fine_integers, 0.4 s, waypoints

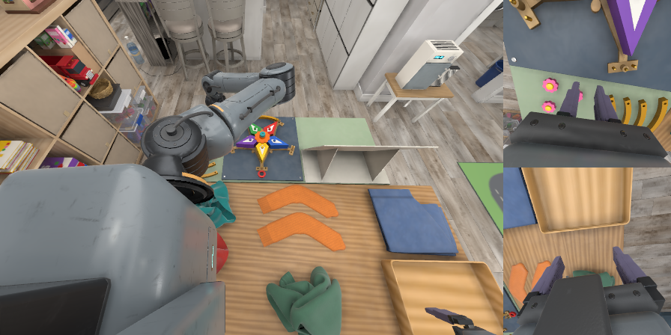R 628 -158 222, 14 2 -99, -2 -100 -2, 94. L 54 647 69, 0 1 -100, -10 -99 -1, 30. Base. Head 86 63. Camera 165 63 781, 3 45 -89, 100 -7 0
62822,-15845,22158,-31145,331,-2256,9400,5443,64661,6907,-31292,1577,32,2986,0,0,0,14994,10987

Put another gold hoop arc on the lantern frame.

62829,-15829,22143,-31150,333,-2257,9400,-8405,56346,4803,-31383,1441,48,2986,-1,0,0,14990,10987
